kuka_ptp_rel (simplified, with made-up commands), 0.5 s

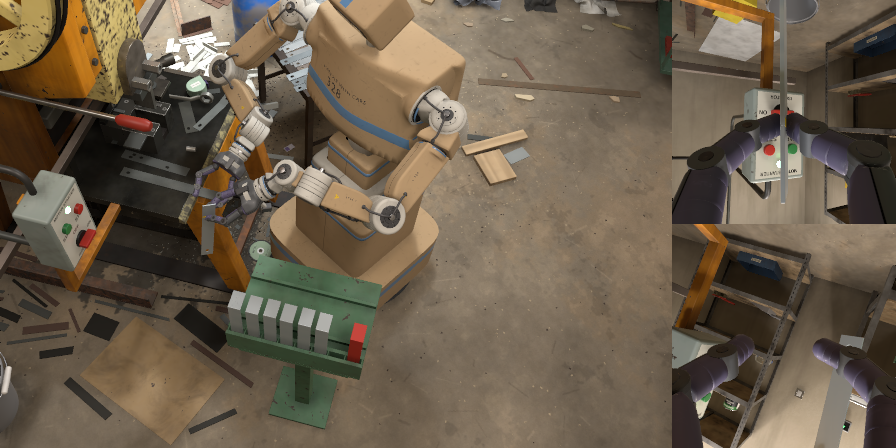R joints 49 28 -85 109 47 -64 -75, 533 -117 106, 90 13 -42, -28 90 -33, 42, tips 0 -30 146, 0 29 147. L joints 69 11 -46 87 -52 -48 -6, 609 21 247, 73 -47 -49, 51 86 -6, 0, tips 0 7 145, 0 -6 146. Torso joints 321. Base. Camera 1111 885 1655, -42 -37 -83, -71 70 5

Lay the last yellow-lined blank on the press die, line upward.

R: PTP_REL {A1 0.03, A2 -0.06, A3 -0.03, A4 -0.04, A5 0.04, A6 -0.03, A7 -0.04}
R: GRIP(42.5)
L: PTP_REL {A1 -1.14, A2 -11.89, A3 -0.64, A4 -8.92, A5 9.71, A6 -8.05, A7 9.97}
